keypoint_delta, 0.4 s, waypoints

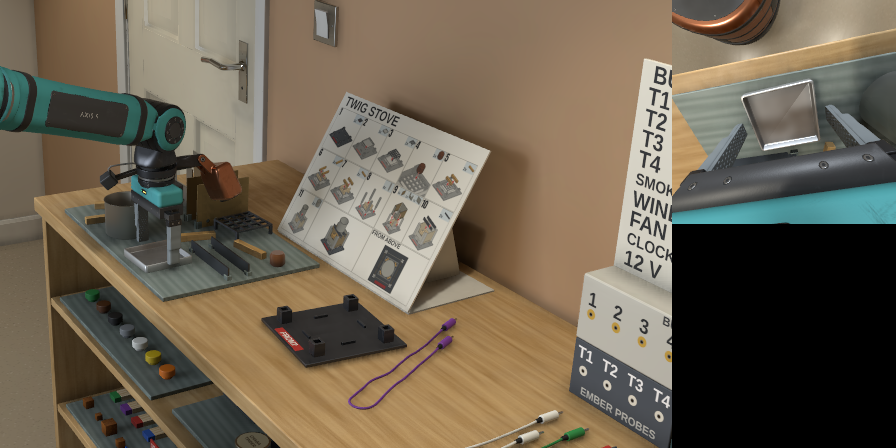R -288 758 1800, 0 100 0, -58 0 81, 110. Base. Camera 795, 2 36 93, 100 -4 0

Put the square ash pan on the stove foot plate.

R500510500 B500500500
